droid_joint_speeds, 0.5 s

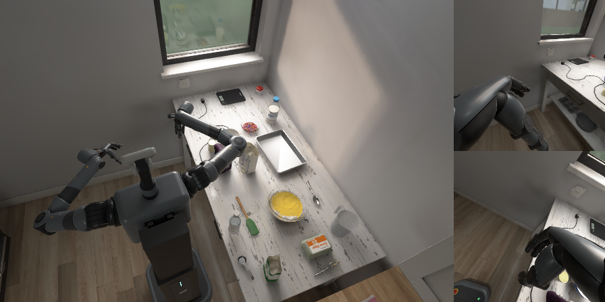R joints 39 77 -31 115 81 -83 56, 544 -275 284, -36 23 -90, 91 -13 -39, 42, tips 17 18 123, 26 76 125, 6 76 124, -15 76 121. L joints 28 59 -36 120 61 -47 55, 567 86 242, -10 -59 -80, -98 19 -2, 96, tips 17 13 122, 29 -106 123, 6 -107 125, -18 -107 121. Torso joints 828. Base. Camera -568 17 1552, 54 -31 -78, -43 -90 6

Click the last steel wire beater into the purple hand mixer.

[0.01, -0.02, -0.01, -0.02, -0.01, -0.01, -0.01, 0.56, 0.000, 0.000, 0.000, 0.000, 0.000, 0.000, 0.000, 0.000, 0.000, 0.000, 0.000, 0.000, 0.01, -0.01, -0.01, -0.02, 0.01, 0.00, -0.01, 0.00, 0.000, 0.000, 0.000, 0.000, 0.000, 0.000, 0.000, 0.000, 0.000, 0.000, 0.000, 0.000, 0.000, -0.303, 0.000, 0.000]
